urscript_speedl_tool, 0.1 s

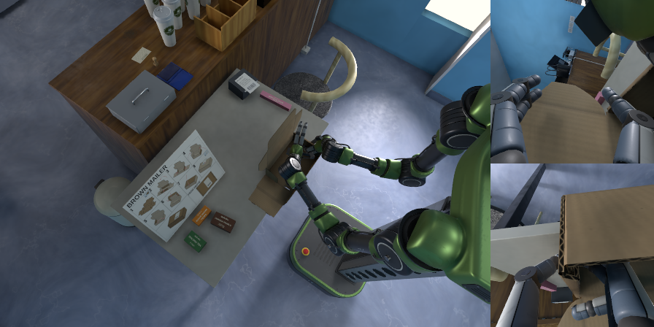R 367 1360 668, -41 87 28, -59 -2 -81, 4, tips 0 -9 142, 12 12 145, -12 11 145. L 316 1240 689, 32 -8 95, 17 98 2, 93, tips 0 55 146, 12 -55 146, -12 -54 147. Base. Camera 2170, 3 92 39, 100 -4 0

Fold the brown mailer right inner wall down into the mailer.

speedl(in_tool([0.000, 0.000, 0.000, 0.00, 0.00, 0.00]), a=5) # right
rq_move(255) # right
set_thumb([0.000, 0.000, 0.000]) # right
set_index([0.000, 0.000, 0.000]) # right
set_middle([0.000, 0.000, 0.000]) # right
speedl(in_tool([0.000, 0.000, 0.000, 0.00, 0.00, 0.00]), a=5) # left
rq_move(65) # left
set_thumb([0.000, 0.000, 0.000]) # left
set_index([0.000, 0.000, 0.000]) # left
set_middle([0.000, 0.000, 0.000]) # left
set_base([0.000, 0.000, 0.00])
